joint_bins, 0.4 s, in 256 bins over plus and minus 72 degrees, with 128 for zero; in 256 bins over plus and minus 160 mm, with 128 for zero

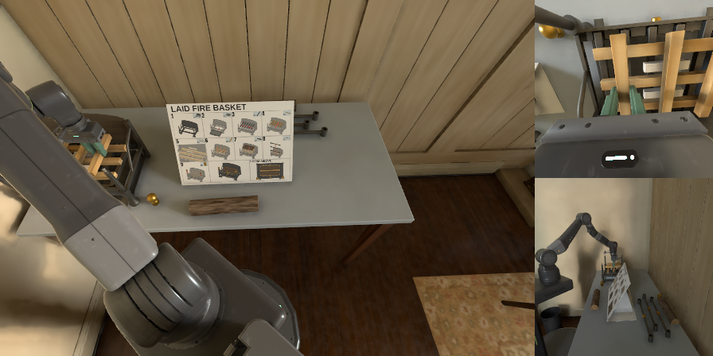R joints 5 59 66 0 55 -136, 661 -122 152, 0 0 -100, 77 64 0, 19. Torso joints 520. Base. Camera -123 -56 810, 34 -43 -83, -78 -62 0

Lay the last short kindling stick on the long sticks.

128 132 127 128 125 128 25 128 128 128 128
